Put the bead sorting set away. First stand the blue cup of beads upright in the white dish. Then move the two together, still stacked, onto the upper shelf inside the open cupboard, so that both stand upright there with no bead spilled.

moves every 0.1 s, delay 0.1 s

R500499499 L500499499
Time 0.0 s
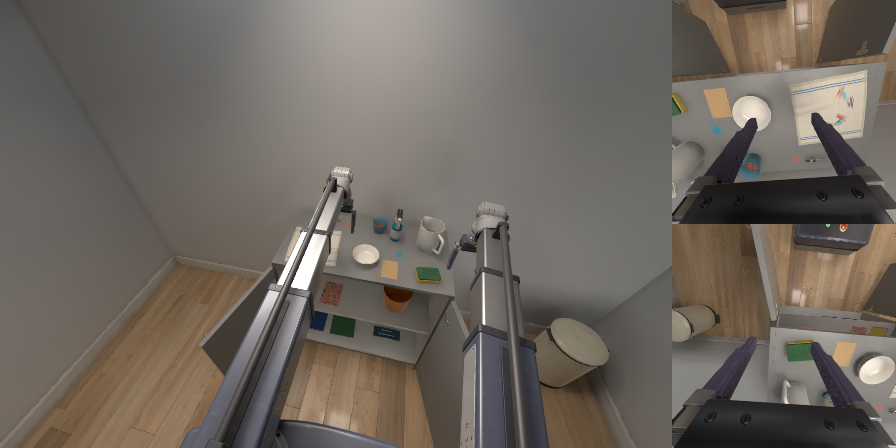C542 R608677393500600500403500523080e598614370 L505677443500600500403500523080e499614419

R500501499 L500501499
R499506499e500507500 L500506499e500507500
R499513500e500514500 L499513500e500514500
R500519500e500519500 L499519500e500519500
R500525500e500522500 L500525500e500522500
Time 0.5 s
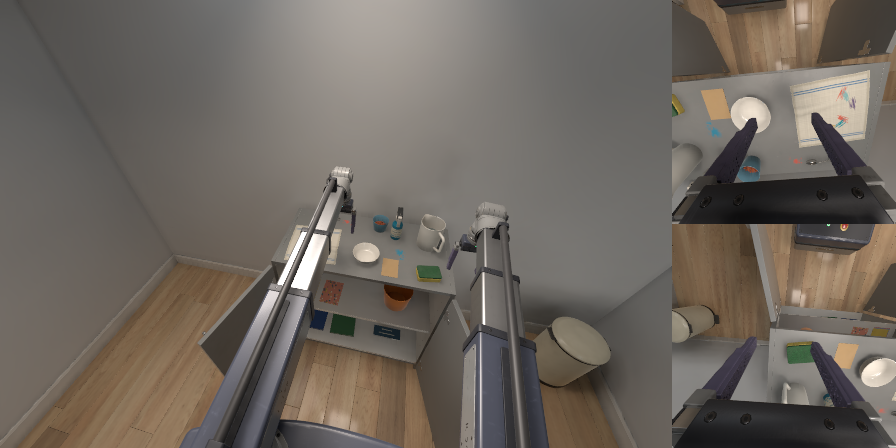C542 R608677393500600500403500523080e598613370 L505677444500600500403500523080e499613419

R500527499e500522500 L500527499e500522500
R499528499e500522500 L500527499e500522499
R499528499e500522500 L500528499e500522500
R500527499e500522500 L500527499e500522500
R500527499e500522500 L500527499e500522500
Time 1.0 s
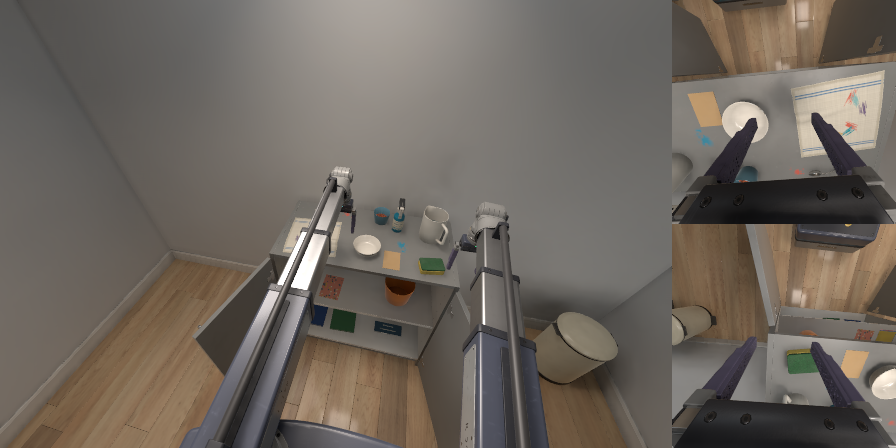C542 R608677393500600500403500523080e598613370 L505677443500600500403500523080e499613419

R500527500e500522500 L499527499e500522500
R499527500e500522500 L499527500e500522500
R499527499e500522500 L500527500e500522500
R500526499e500522499 L500526499e500522500
R500522499e500522500 L500522499e500522500
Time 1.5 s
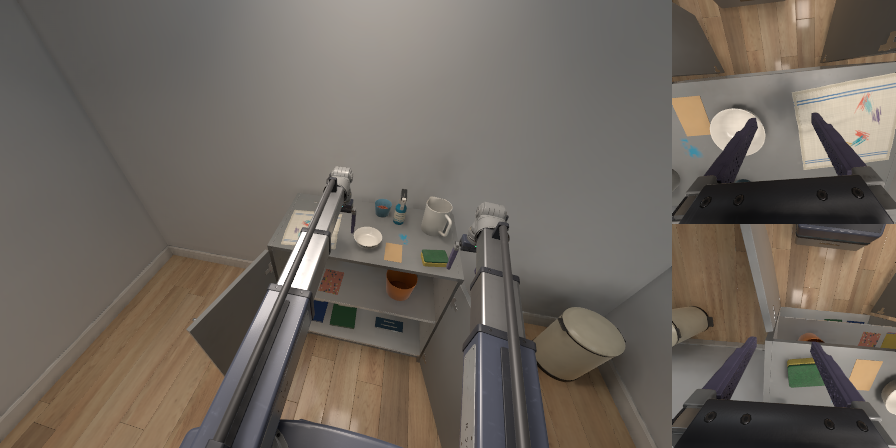C542 R608677393500600500403500523080e598613370 L505677443500600500403500523080e499613419

R500516500e500517500 L500516499e500517500
hold
hold
hold
R492498495504500499500 L507498510503500499494
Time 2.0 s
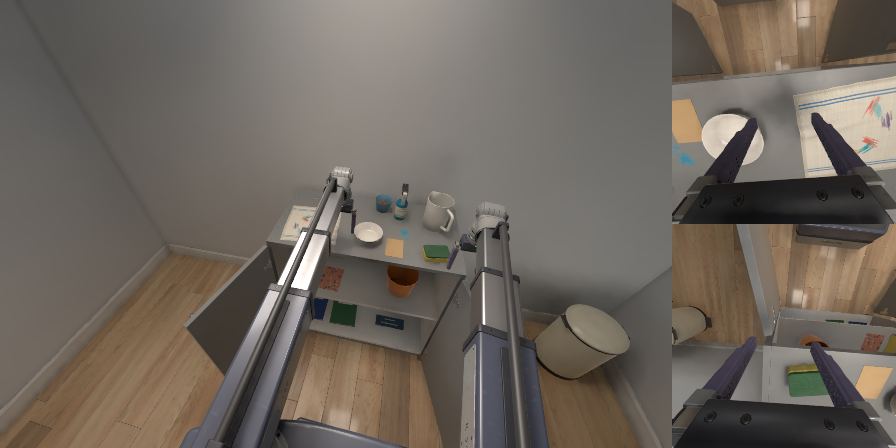C542 R608677393500600500403500523080e598615370 L505677443500600500403500523080e499615419

R483498490508501498500 L515499522507499497483
R474497485512501497500 L523497531510498496500
R470495483514501496500 L528496538512498495472
R469493482515502496500 L530494541513498495500
R469491484515502497500 L530493541513498495461
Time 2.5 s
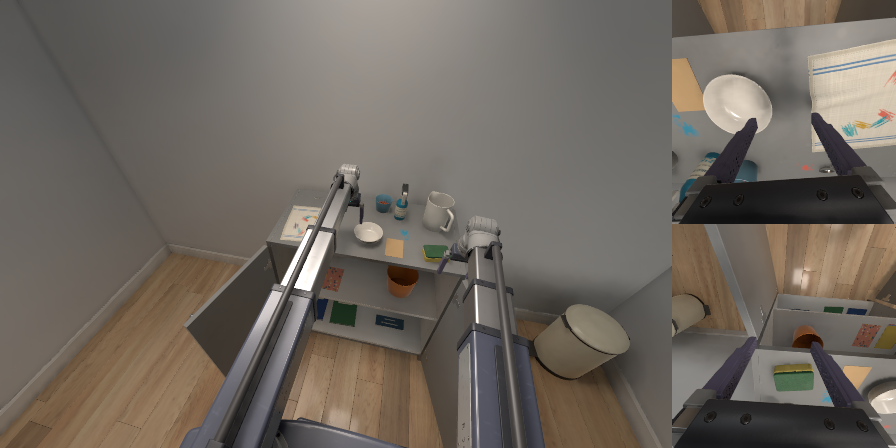C542 R597676387505598518403501524080e587614355 L516676458506599515402503520080e504614424

R472490485514501497500 L530491541513498495500
R477491487511501497500 L529489541513498494466
R484493491507501498500 L530488540513498494500
R490495495505501499500 L531487541513498495500
R496497498 L530485541513498495500
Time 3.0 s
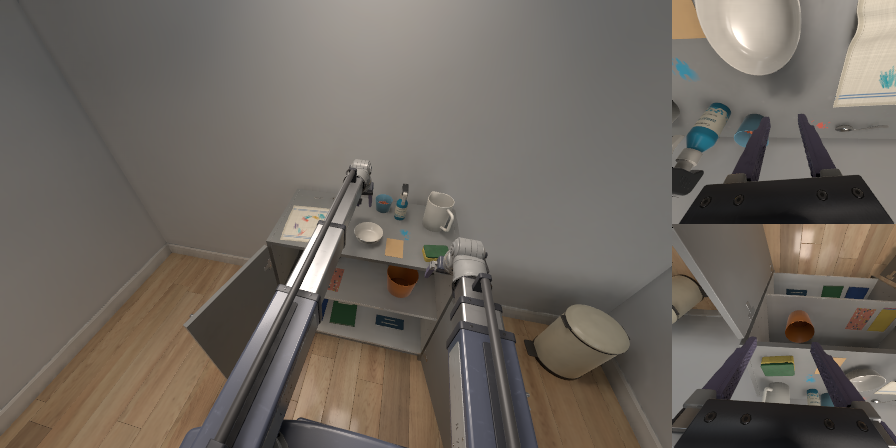C542 R584672381511592537404500527080e571614334 L532672481514591538402508518036e515614432

L529484540513498495500
L526484534512499495500
L521486528510499496500
L514489520507499497500
L508493512504499498500
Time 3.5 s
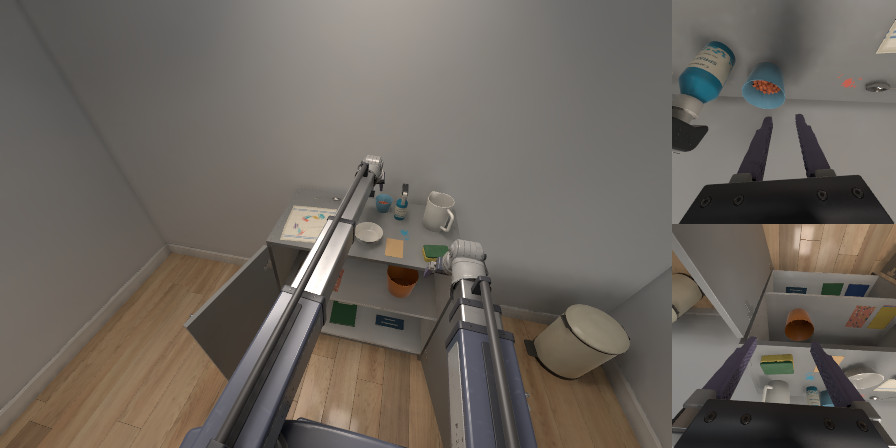C542 R584672381511592538404500527080e570614332 L546665500520580556402512517033e525614440

L503496504
L501497500
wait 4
R499499499
hold
hold
hold
